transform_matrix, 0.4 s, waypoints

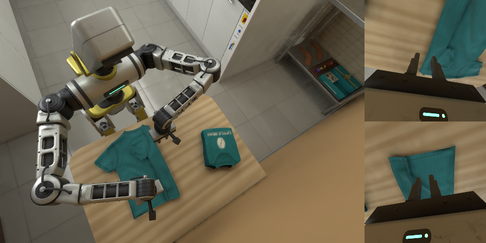R 515 -154 916, 8 -1 -100, -23 -97 -1, 20. L 357 46 942, 5 -1 -100, -17 -99 0, 29. Base. Camera 555 -146 1768, -22 36 -91, 67 73 12
right matrix: 0.970 -0.231 0.076 0.515 -0.231 -0.973 -0.011 -0.154 0.077 -0.007 -0.997 0.916; gripper: 0.020
left matrix: 0.985 -0.167 0.046 0.357 -0.167 -0.986 -0.012 0.046 0.048 0.005 -0.999 0.942; gripper: 0.029
base: 0.000 0.000 0.000

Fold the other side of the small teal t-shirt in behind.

right matrix: 0.986 -0.161 0.042 0.467 -0.160 -0.987 -0.011 -0.188 0.044 0.004 -0.999 0.925
left matrix: 0.994 -0.086 0.072 0.403 -0.085 -0.996 -0.019 0.076 0.074 0.012 -0.997 0.942
